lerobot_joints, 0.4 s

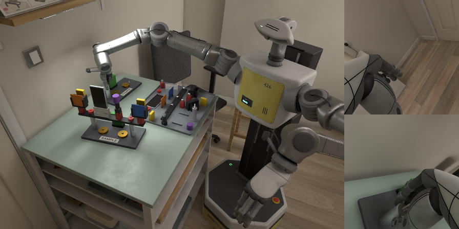R joints 93 82 -119 53 -92 82 -76, 555 -742 99, 1 1 -100, -46 -89 -1, 19, tips 16 32 134, 26 68 135, 6 67 135, -10 45 62. L joints 66 86 -48 126 72 -76 60, 604 339 233, 0 0 -100, -100 0 0, 104, tips 9 10 133, 25 -112 135, 6 -113 135, -11 -113 131. Torso joints 625. Base. Camera 1037 518 872, -49 -63 -61, -79 61 0
{"right_j1.pos": 93.0, "right_j2.pos": 82.0, "right_j3.pos": -118.7, "right_j4.pos": 52.6, "right_j5.pos": -91.7, "right_j6.pos": 82.4, "right_j7.pos": -75.8, "right_grip.pos": 19, "right_thumb_x.pos": 15.5, "right_thumb_y.pos": 31.8, "right_thumb_z.pos": 133.8, "right_index_x.pos": 25.8, "right_index_y.pos": 67.7, "right_index_z.pos": 134.7, "right_middle_x.pos": 6.4, "right_middle_y.pos": 67.3, "right_middle_z.pos": 134.6, "right_ring_x.pos": -10.5, "right_ring_y.pos": 45.2, "right_ring_z.pos": 61.8, "left_j1.pos": 65.7, "left_j2.pos": 85.9, "left_j3.pos": -48.2, "left_j4.pos": 126.4, "left_j5.pos": 72.4, "left_j6.pos": -76.3, "left_j7.pos": 59.8, "left_grip.pos": 100, "left_thumb_x.pos": 8.8, "left_thumb_y.pos": 9.9, "left_thumb_z.pos": 133.1, "left_index_x.pos": 24.9, "left_index_y.pos": -112.4, "left_index_z.pos": 134.9, "left_middle_x.pos": 6.5, "left_middle_y.pos": -112.6, "left_middle_z.pos": 135.3, "left_ring_x.pos": -11.3, "left_ring_y.pos": -113.2, "left_ring_z.pos": 131.3, "t1.pos": 624.6, "forward.pos": 0.0, "left.pos": 0.0, "turn_left.pos": 0.0}

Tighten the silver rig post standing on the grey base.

{"right_j1.pos": 94.4, "right_j2.pos": 85.2, "right_j3.pos": -118.3, "right_j4.pos": 58.5, "right_j5.pos": -96.0, "right_j6.pos": 77.7, "right_j7.pos": -80.8, "right_grip.pos": 22, "right_thumb_x.pos": 15.4, "right_thumb_y.pos": 30.6, "right_thumb_z.pos": 133.5, "right_index_x.pos": 25.9, "right_index_y.pos": 71.7, "right_index_z.pos": 134.5, "right_middle_x.pos": 6.3, "right_middle_y.pos": 70.9, "right_middle_z.pos": 134.6, "right_ring_x.pos": -10.5, "right_ring_y.pos": 44.9, "right_ring_z.pos": 62.5, "left_j1.pos": 65.7, "left_j2.pos": 86.1, "left_j3.pos": -48.1, "left_j4.pos": 126.6, "left_j5.pos": 72.5, "left_j6.pos": -76.2, "left_j7.pos": 59.9, "left_grip.pos": 100, "left_thumb_x.pos": 8.8, "left_thumb_y.pos": 9.9, "left_thumb_z.pos": 133.1, "left_index_x.pos": 24.9, "left_index_y.pos": -112.4, "left_index_z.pos": 134.9, "left_middle_x.pos": 6.5, "left_middle_y.pos": -112.6, "left_middle_z.pos": 135.3, "left_ring_x.pos": -11.3, "left_ring_y.pos": -113.2, "left_ring_z.pos": 131.3, "t1.pos": 624.6, "forward.pos": 0.0, "left.pos": 0.0, "turn_left.pos": 0.0}
